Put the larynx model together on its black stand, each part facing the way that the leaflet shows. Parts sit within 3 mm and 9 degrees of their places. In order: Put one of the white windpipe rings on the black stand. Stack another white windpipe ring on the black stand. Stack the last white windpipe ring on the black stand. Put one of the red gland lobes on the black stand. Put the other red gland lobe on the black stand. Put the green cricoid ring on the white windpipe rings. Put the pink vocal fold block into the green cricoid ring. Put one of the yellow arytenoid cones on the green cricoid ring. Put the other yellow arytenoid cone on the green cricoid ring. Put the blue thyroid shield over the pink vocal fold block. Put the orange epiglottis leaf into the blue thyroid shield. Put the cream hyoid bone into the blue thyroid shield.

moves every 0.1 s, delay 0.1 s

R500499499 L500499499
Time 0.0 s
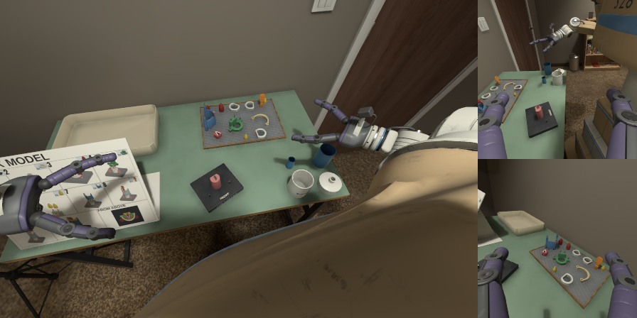C557 R550600349418517555554489583126t500426646i500574647e604591255 L442582286592528529529504404126t500575646i500426647e377568210

B499499503
B495495512
B490489525
L503498498 B486484538
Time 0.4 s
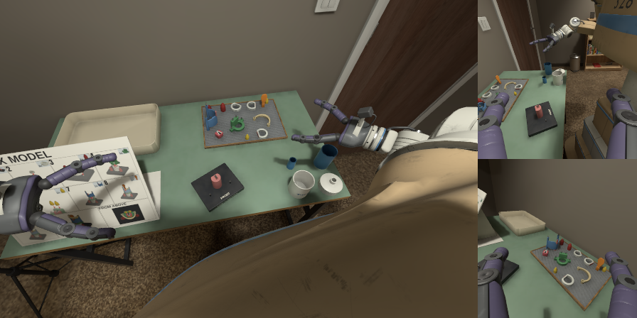C557 R550600348418517555554489583126t500426646i500574647e605591254 L443582286592527529529504404126t500575646i500426647e377568211

B481479550
B478474560
B475470568
B473467575
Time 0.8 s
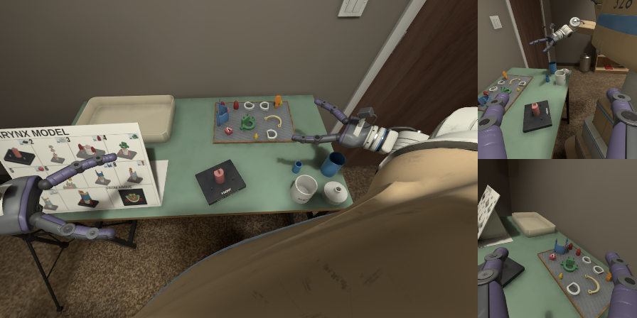C557 R550600348418517555554489583126t500426646i500574647e604591253 L443582286592527529529505404126t500575646i500426647e375569213

B471465579
B470464582
B470464581
B471466578
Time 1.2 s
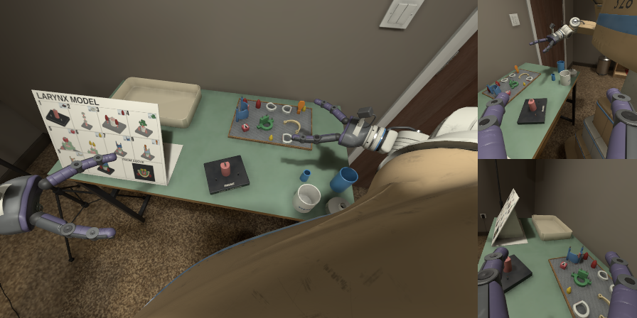C557 R550600349418517555554489583126t500426646i500574647e603591253 L442582286592528529529505404126t500575646i500426647e374569214

B472467575
B475470570
B478474559
B482478549
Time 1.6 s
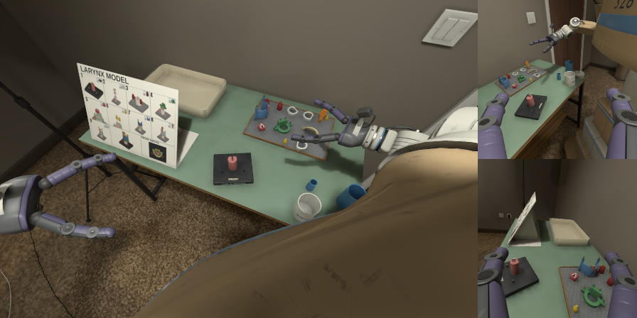C557 R550600349418517555554489583126t500426646i500574647e603591254 L442581286591528529529505405126t500575646i500426647e374569213

B485483539
B490489527
B495494514
hold
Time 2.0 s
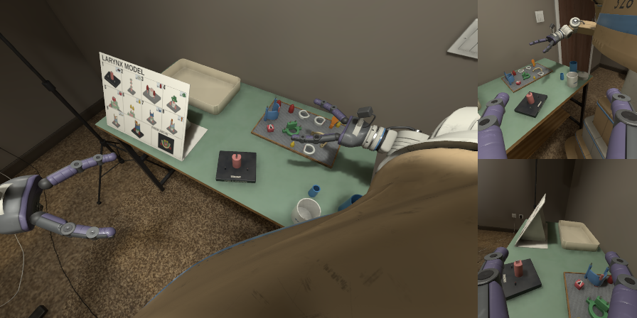C557 R550600349418517555554489583126t500426646i500574647e603591255 L442581286591528529529505404126t500575646i500426647e376569211

hold
hold
R501498498
hold
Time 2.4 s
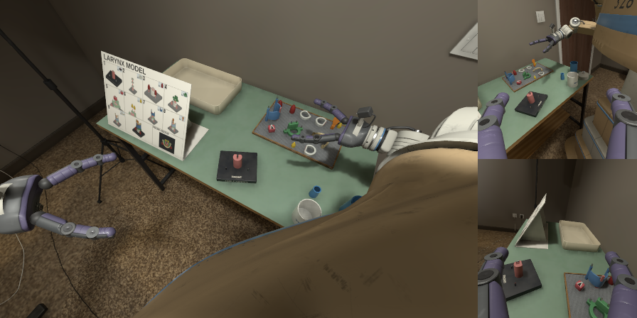C557 R550600349418517555554489583126t500426646i500574647e605591255 L443582286592527529529504404126t500575646i500426647e377568210

hold
hold
R505503507496507499500
R510509515491514497500
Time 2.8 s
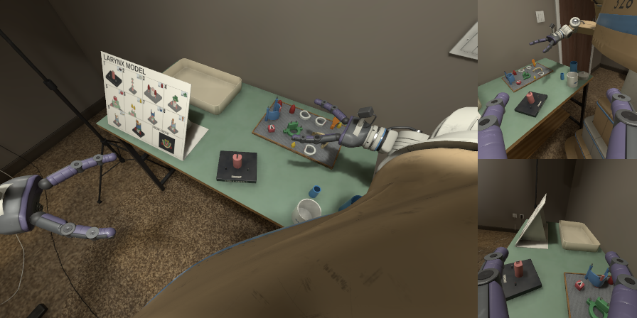C557 R550600349419517556555490583126t500426646i500574647e604591255 L442582286592528529529504404126t500575646i500426647e377569210

R513512521488520496500
R515514524486523496500
R516514526485525496500
R516514526485525496500
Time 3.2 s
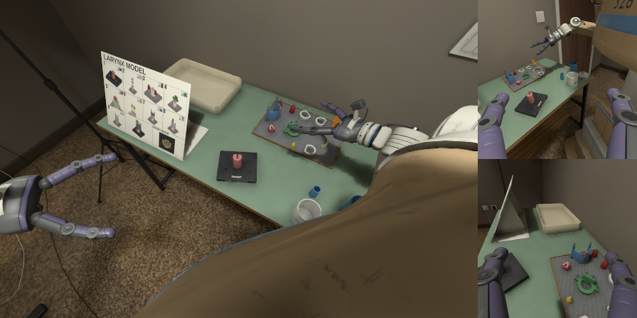C557 R556607359439533572576500565126t500426646i500574647e601594255 L443582286592528529529504404126t500575646i500426647e377569210

R515514526484525495500
R515514527484525495500
R516515527484525495500
R516515526485525495500
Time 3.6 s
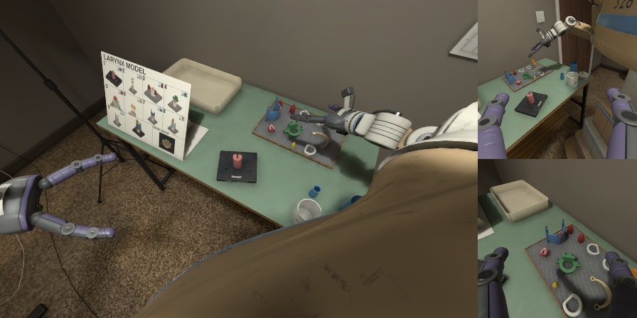C557 R563614370468553579594506534126t500426646i500574647e598597264 L443582286592528529529504404126t500575646i500426647e377569210

R516515526485525495500e491504554
R516515526485525495500e478506559
R514512524487521495500e469506554
R510508518490515496500e468504540
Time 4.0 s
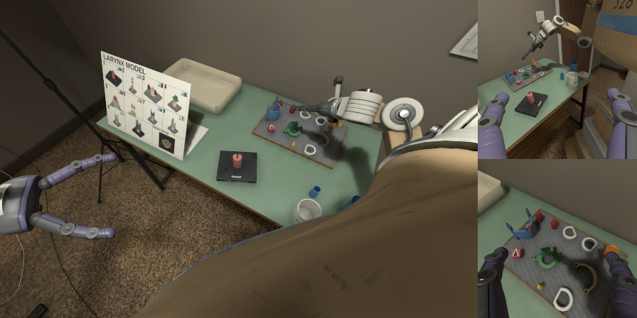C557 R570621382498570572600503500126t500426646i500574647e594600284 L443581286592528529529504404126t500575646i500426647e377569209

R505504508494508498500e479503522
Re490502510
R501499498
hold
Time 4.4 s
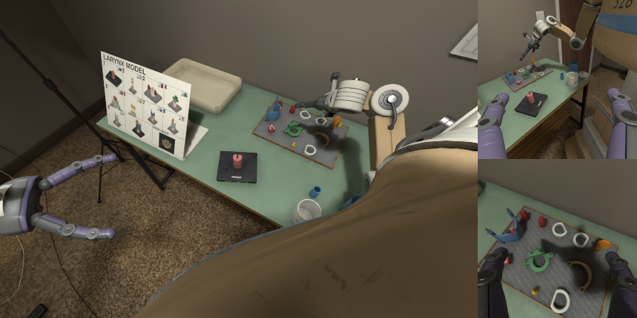C557 R573623385507574566599500489126t500426646i500574647e586601294 L443582285592528529529504404126t500575646i500426647e377569209

R500499500t500505500i500494500
R501502507500498500500t500512500i500488500e508497501
R502507515500495500500t500512500i500489500e512495502
R504519524499492500500t500510500i500489500e515493502
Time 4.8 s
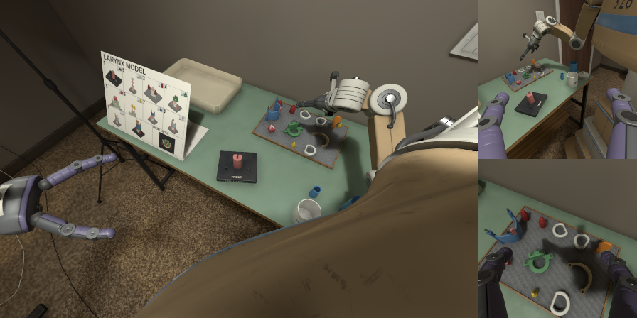C557 R573624387506575566600500491115t500434646i500565647e587600295 L443582285592528529529504404126t500575646i500426647e377568209

R506530530499490500500t500507500i500489500e517489506
R508536533500490500500t500505500i500489500e515486513
R508537534500490500500t500505500i500489500e508487521
R507538534500490500500t500506500i500489500e500487528
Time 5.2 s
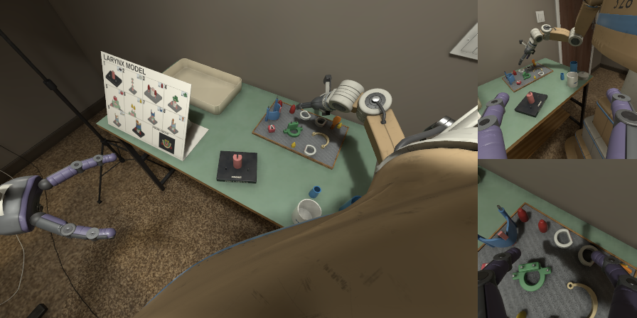C557 R574637400497576565600500504093t500443646i500553647e592597298 L443582285592528529529504404126t500575646i500426647e377569209

R506535532500490500500t500507500i500489500
R505530527500491500500t500508500i500489500
R504522521501493500500t500508500i500496500
R503510510501496500500t500508500i500495500
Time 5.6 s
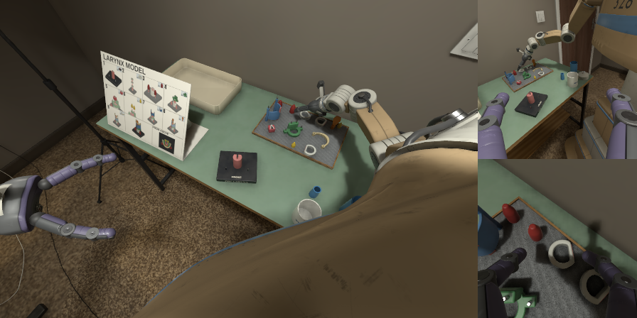C557 R576652412489577563599500517072t500451646i500540647e590591310 L443582285592528529529504404126t500575646i500426647e377569209

R501502502t500508500
Rt500508500
Rt500502500i500491499
Rt500512498i500477495
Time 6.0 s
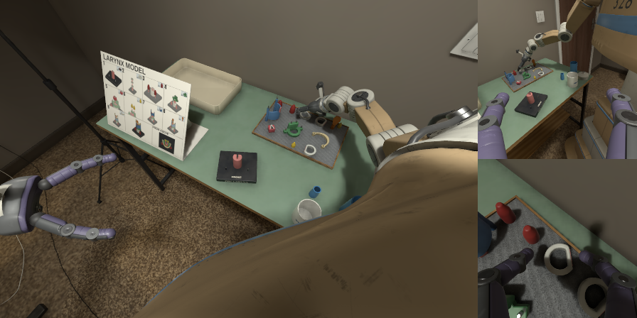C557 R577653414487577563598500520060t500461647i500537647e589589314 L443581285592528529529504404126t500575646i500426647e377569209

Rt500502500i500501500
R499497498i500507501
R499496498
Rt500498500
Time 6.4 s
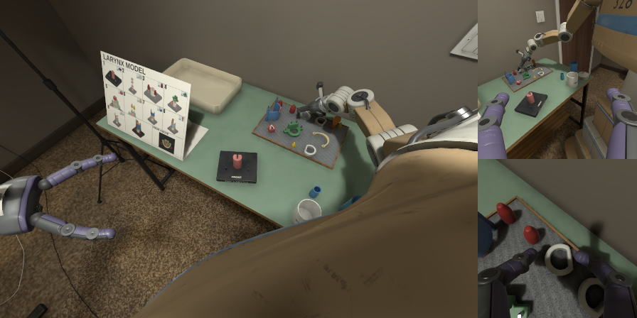C557 R577653414487577563598500520052t500464646i500533647e589589314 L443582285592528529529504404126t500575646i500426647e377569209

hold
R500498498
hold
R500500498
R501505499
R502509499
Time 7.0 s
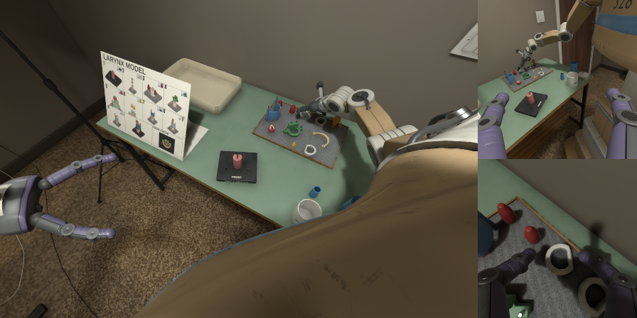C557 R577653414487577563598500519057t500463646i500536647e589589314 L443582285592528529529504404126t500575646i500426647e377569209

R501511499500499500500
R500511499
R500509499
R500506499
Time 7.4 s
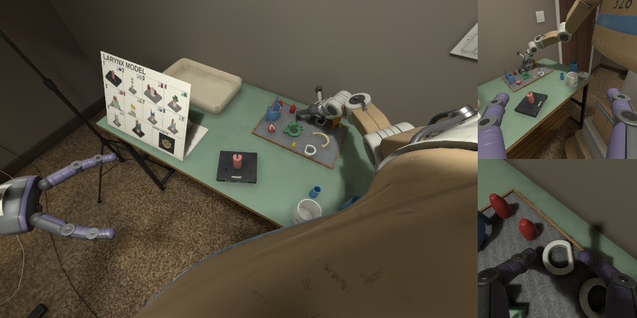C557 R577658414487577563598500520057t500463646i500536647e587588315 L443582285592528529529504404126t500575646i500426647e377569209

R500502498
hold
hold
hold
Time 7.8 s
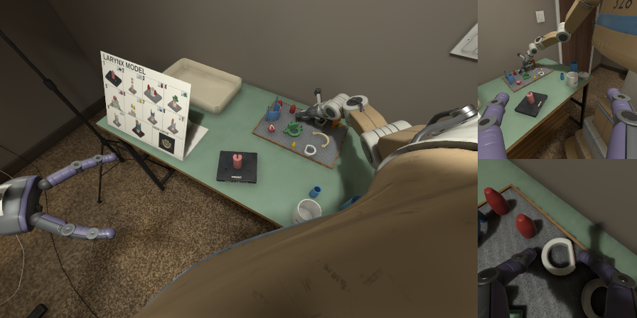C557 R577660414487577563598500520057t500463646i500536647e586588316 L443582285592528529529504404126t500575646i500426647e377569209

Rt500505500i500495500
hold
Rt500505500i500495500
Rt500505500i500494500
Rt500505500i500494500
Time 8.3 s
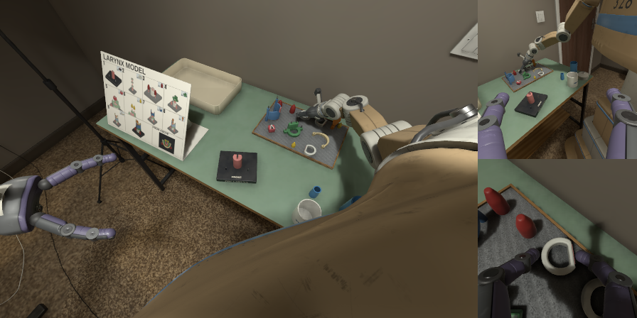C557 R577660414487577563598500520047t500468646i500532647e586588316 L443582285592528529529504404126t500575646i500426647e377569209

Rt500505500i500494500
Rt500502499i500498499
Rt500506498i500490497
Rt500511497i500483495
Rt500514496i500479494
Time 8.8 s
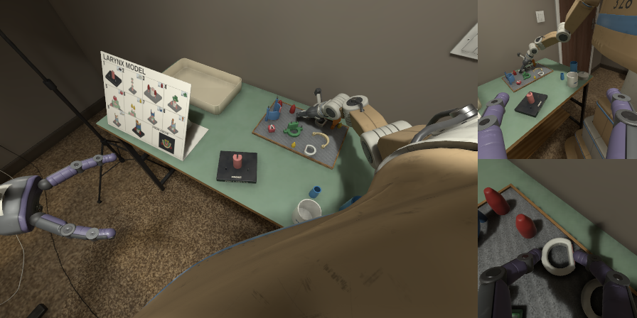C557 R577660414487577563598500520040t500472646i500528647e586588316 L443582285592528529529504404126t500575646i500426647e377569209

R500493499
R500481499t500514496
R497469496500499500500
R490465489500496500500
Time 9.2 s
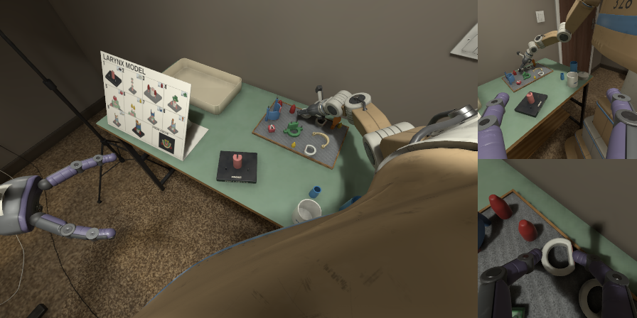C557 R577656414487577563598500520039t500472646i500527646e587589315 L443582285592528529529504404126t500575646i500426647e377569209

R480469482500491500500
R469479474500486500500e511504486
R461486468500483500500e509505485
R458489464500482501500
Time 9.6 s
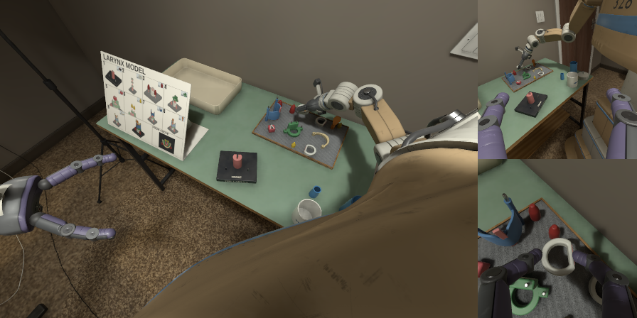C557 R568645406479577560594499534039t500472646i500527646e592590309 L443581285592528529529504404126t500575646i500426647e377568209

R458489464500481501500
R459490463500481501500
R459490464500481501500
R460490464499482501500
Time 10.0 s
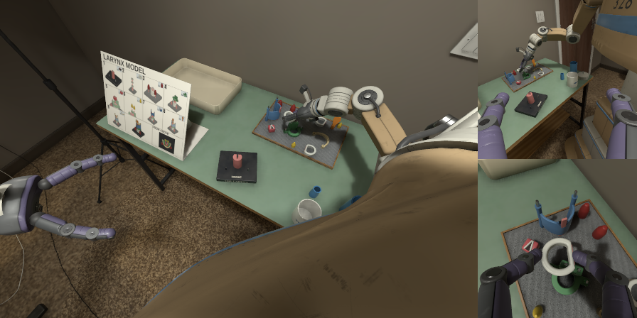C557 R551642392464577554583499556039t500472646i500527646e594593303 L443581285592528529529504404126t500575646i500426647e377568209

R459491463499482501500
R459491462499482501500
R460490462500481500500
R461490462500481500500
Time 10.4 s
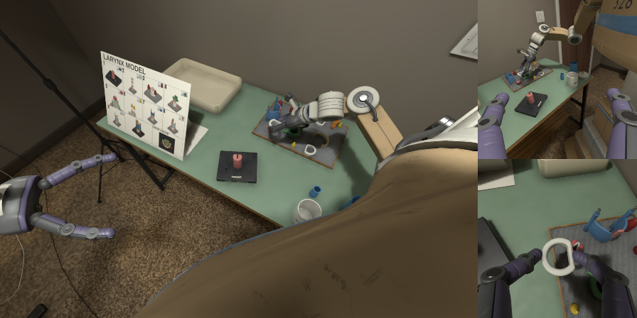C557 R535638377452577543567500575039t500472646i500527646e594594300 L443581285592528529529504404126t500575646i500426647e377568209

R460490463499482501500e497497507
R460490463499482501500e501493512
R461490462499482501500e503490516
R462490461499482501500e501490518
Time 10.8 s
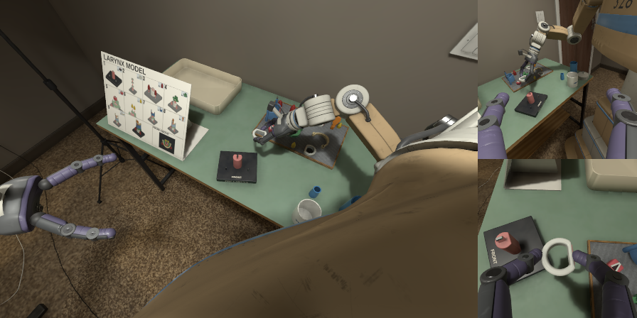C557 R519635362443577530546499589039t500472646i500527646e593594302 L443582285592528529529504404126t500575646i500426647e377568209

R464492463500483501500e497491517
R468499466500485500500
R473508472499487500500
R485517484
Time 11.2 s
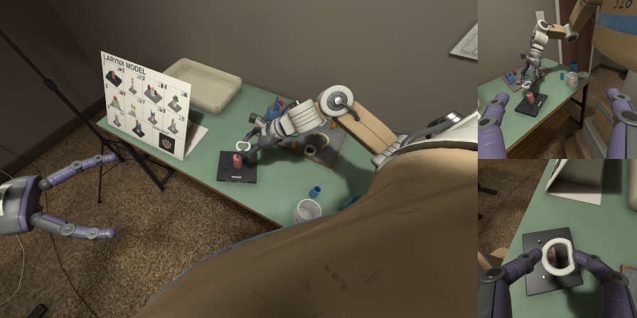C557 R504634347438577517525499597039t500472646i500527646e592591308 L443582285592528529529504404126t500575646i500426647e377569209

R496519495
R501513498
hold
hold
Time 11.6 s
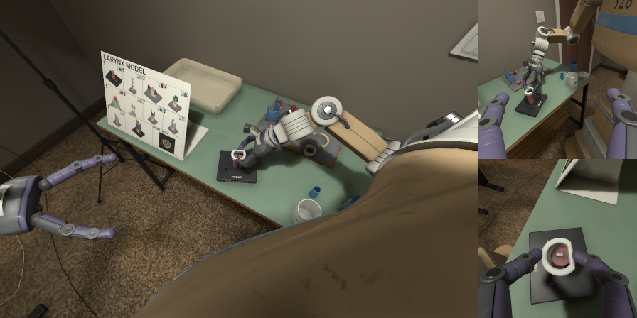C557 R502640345438577513521500598039t500472646i500527646e590594305 L443582285592528529529504404126t500575646i500426647e377569209

hold
hold
hold
R502499499
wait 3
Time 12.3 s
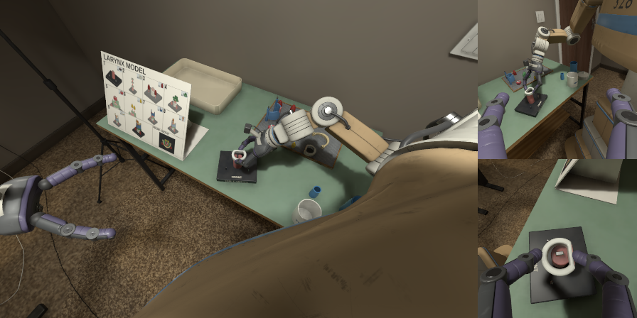C557 R502640345438577513521501598039t500472646i500527646e590594305 L443582285592528529529504404126t500575646i500426647e377569209

R498501501501499501500
R496503503
R497502502
hold
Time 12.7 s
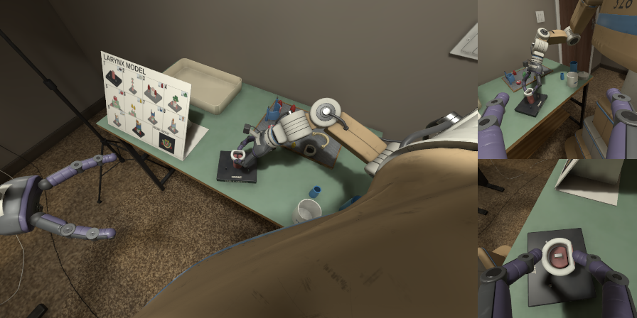C557 R501641346437576513520500598039t500472646i500527646e589595305 L443582285592528529529504404126t500575646i500426647e377569209

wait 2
R500499499
R500500498499500500500
R500501498
R500502499
R501504499
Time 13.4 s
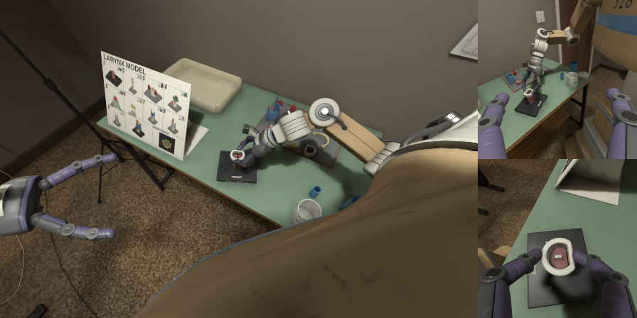C557 R501642346437576513521501598039t500472646i500527646e589595305 L443582285592528529529504404126t500575646i500426647e377569209

R501505499
R501505499
R500505499
R500505499
